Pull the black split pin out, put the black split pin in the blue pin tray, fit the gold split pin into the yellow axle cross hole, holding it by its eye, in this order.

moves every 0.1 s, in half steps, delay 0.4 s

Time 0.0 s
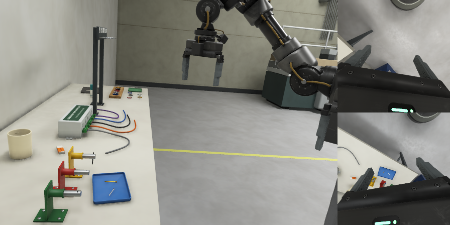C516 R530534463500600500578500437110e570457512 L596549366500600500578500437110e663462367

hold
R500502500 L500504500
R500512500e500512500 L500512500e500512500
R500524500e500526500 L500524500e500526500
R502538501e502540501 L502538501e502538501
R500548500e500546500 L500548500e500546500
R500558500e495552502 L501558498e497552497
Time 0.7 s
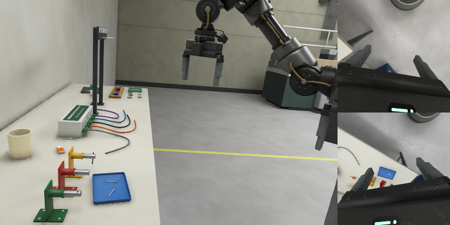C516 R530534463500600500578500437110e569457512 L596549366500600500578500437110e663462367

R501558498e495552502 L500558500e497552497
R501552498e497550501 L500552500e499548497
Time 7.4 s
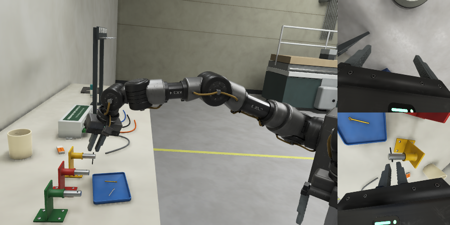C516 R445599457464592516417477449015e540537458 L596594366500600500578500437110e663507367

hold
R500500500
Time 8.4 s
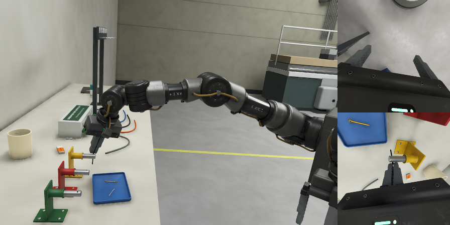C516 R445600457464592516417477449002e540537458 L596594366500600500578500437110e663507367

R498468516
R499464519
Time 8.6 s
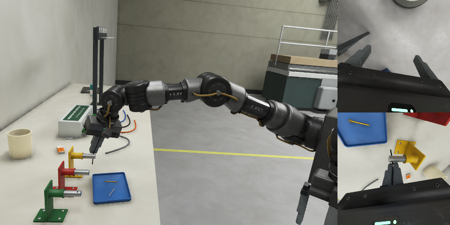C516 R445600457465592516417477449002e540537458 L596594366500600500578500437110e663507367

R499462519
R500470515
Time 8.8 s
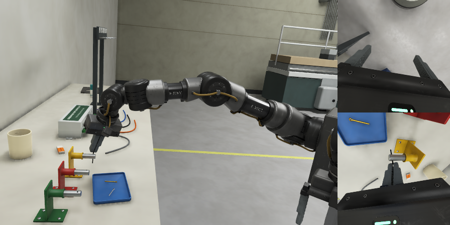C516 R445599457465592516417477449002e540536458 L596594366500600500578500437110e663507367

R501484509
hold
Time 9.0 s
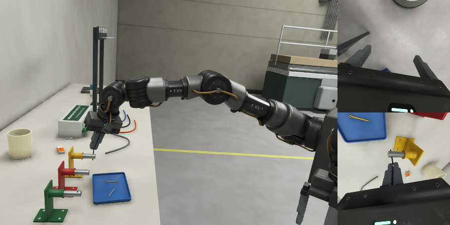C516 R445596459464592515417476449002e540535459 L596594366500600500578500437110e663507367

hold
hold
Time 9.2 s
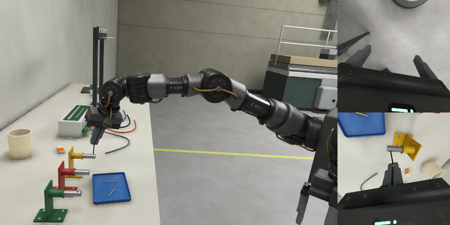C516 R444593461464592515417476449002e540534460 L596594366500600500578500437110e663507367

hold
R510490498497508501500
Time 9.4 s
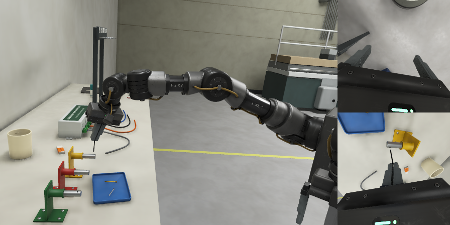C516 R444591462464592515417476449002e541533461 L596594366500600500578500437110e663507367

R520484493491518505500
R532490481482536508500
R538504470474550511500
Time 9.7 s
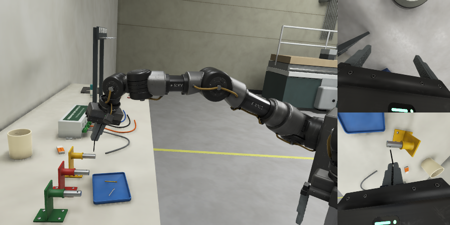C516 R444591462464592515417476449002e541533461 L596594366500600500578500437110e663507367

R540518460467566512500e514470519
R539524458460578514500
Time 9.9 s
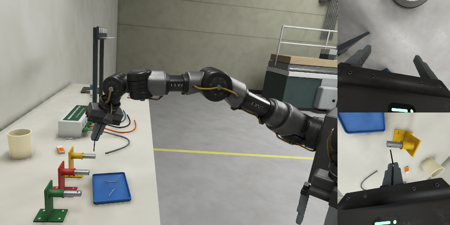C516 R445591462464592516417476450002e541533461 L596594366500600500578500437110e663507367

R539526458453586513500
R538524461452590512500
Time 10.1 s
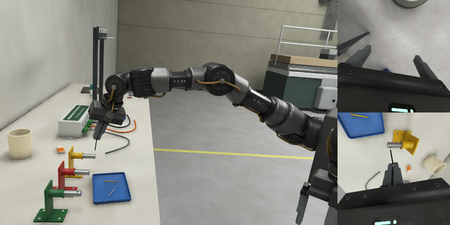C516 R447589461463592514413471460002e543528461 L596594366500600500578500437110e663507367

R540524460450592512500
R538526460450592510500
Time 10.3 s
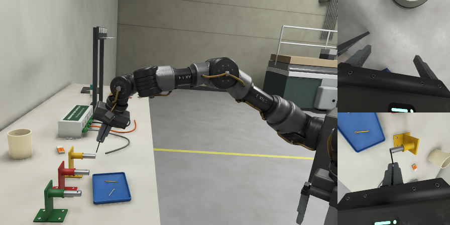C516 R451591457462592512408464482002e545524463 L596594366500600500578500437110e663507367

R538530460449590509500
R536532461449586507500
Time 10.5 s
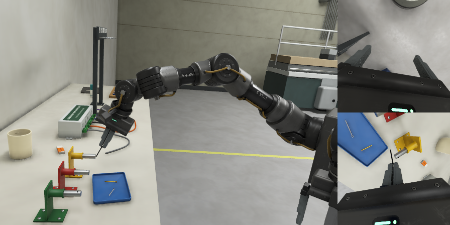C516 R455593453461591510410460515002e545522467 L596594366500600500578500437110e663507367

R535532462453578504500
R532532464458570502500
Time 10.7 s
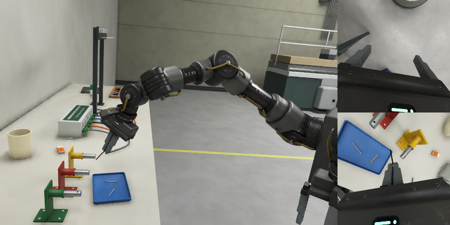C516 R459596449459591507421461548002e545522471 L596594366500600500578500437110e663507367

R527536470469554502500
R523538475475540503500
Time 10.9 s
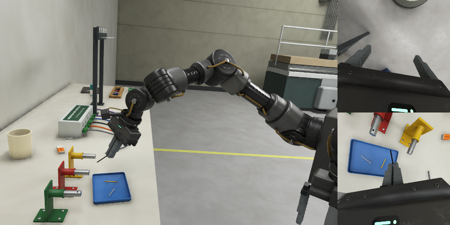C516 R462599445458591504442469575002e544522475 L596594366500600500578500437110e663507367

R515538485487522501500
R508532492
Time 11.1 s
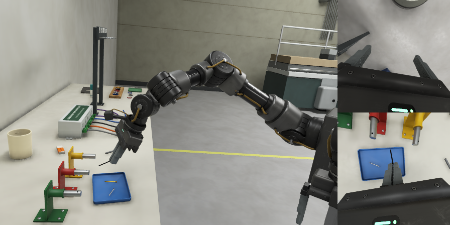C516 R466602441456590501465482592002e543524479 L596594366500600500578500437110e663507367

R503520497498502499500
hold
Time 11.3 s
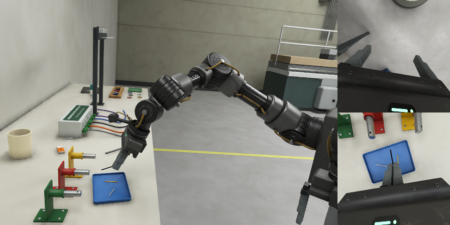C516 R469605438456590499484493598002e542526480 L596594366500600500578500437110e663507367

hold
hold
